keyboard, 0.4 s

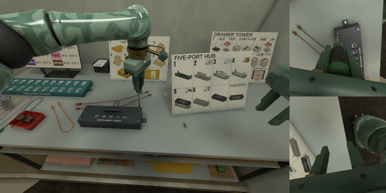R 335 234 186, 0 100 0, -5 0 -100, 38. L -24 269 363, -1 100 1, -48 0 -88, 29. Base. Camera 466, 0 68 74, 100 0 0

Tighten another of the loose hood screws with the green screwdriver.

L> d1 w1 i1 q49 x10
